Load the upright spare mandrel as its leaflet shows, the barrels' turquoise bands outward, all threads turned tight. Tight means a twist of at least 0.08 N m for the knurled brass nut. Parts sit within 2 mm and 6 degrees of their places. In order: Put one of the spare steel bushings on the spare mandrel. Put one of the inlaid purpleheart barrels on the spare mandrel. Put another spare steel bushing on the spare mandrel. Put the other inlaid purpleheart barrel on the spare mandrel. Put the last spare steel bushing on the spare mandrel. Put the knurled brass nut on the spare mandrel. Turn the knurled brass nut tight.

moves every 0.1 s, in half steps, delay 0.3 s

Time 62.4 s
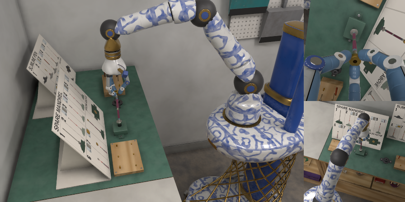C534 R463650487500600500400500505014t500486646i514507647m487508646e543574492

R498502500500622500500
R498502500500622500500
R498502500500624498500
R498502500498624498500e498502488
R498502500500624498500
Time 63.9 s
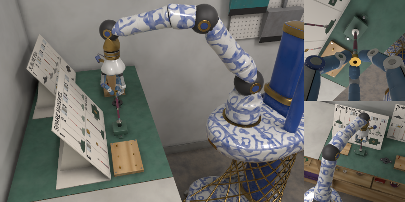C534 R462649487500600500595500531014t500487646i513508647m486509646e543575478

Rt500499500i501500500m498500500
Rt500498500i501501500m498500500
R500502500t500497500i501501500m498501500
Rt500496500i503501499m497501500
Rm498501500
Rt500497500m499500500
Rm501500500
R500498500500492500500
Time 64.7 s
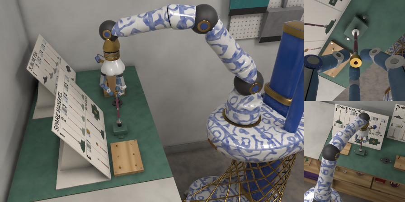C534 R462650487500600500595500531021t500483646i516510647m483510646e543575478

R502498500500450500500
R502500502500406500500m499500500
R502500502500382502500m499500500
R500500500500378502500
R502498500500376502500
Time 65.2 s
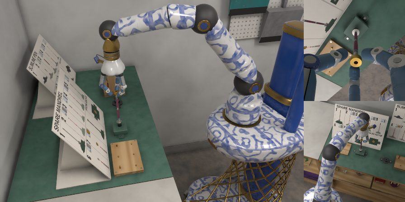C534 R462650487500600500590500544025t500480646i518511646m483510646e543575479

R500498502502376502500
R500500502502378502500
R500500498500378502500
R500500498500376500500
R500498502500376500500e498502528
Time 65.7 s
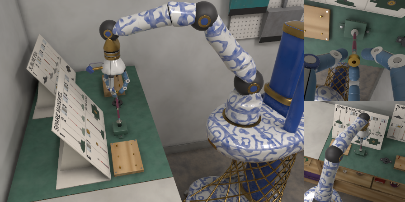C534 R463650488500600500503500600025t500480646i518511646m482510646e543574484

R500498502500376502500
R500500502500378502500
R500500498502378502500
R500500498502376500500
R500498500500376500500
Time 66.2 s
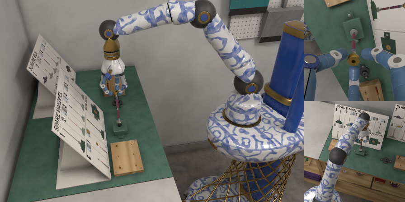C534 R463650488500600500412500547025t500480646i518511646m482510646e543574490

R500500502500378500500
R500500500500378502500
R502500500500376502500
R502498500502376502500
R500498500502376502500
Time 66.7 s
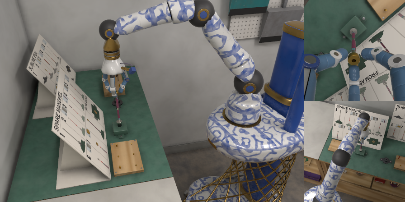C534 R462650487500600500418500443025t500480646i518511646m482510646e543574495

R500500500500378502500e496508528
R500500502500378500500
R500500502502376500500
R500498498502376502500
R502500500500378502500
